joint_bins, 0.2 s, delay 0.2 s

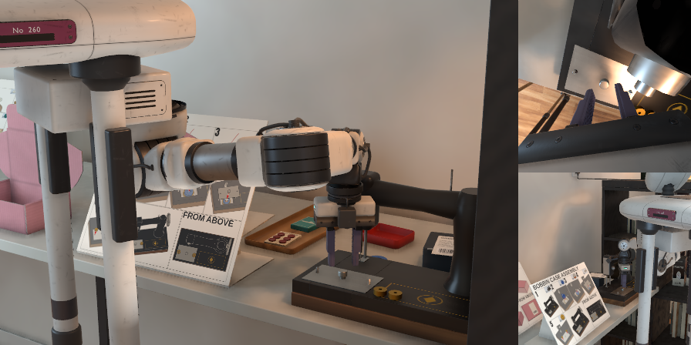R joints 83 102 -93 131 97 -79 -14, 585 -112 949, 1 0 -100, 87 -48 1, 35. Torso joints 680. Base. Camera -306 -1257 1505, 50 82 -26, 85 -52 0

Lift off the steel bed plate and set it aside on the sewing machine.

127 128 128 128 128 128 128 74 128 128 128 128
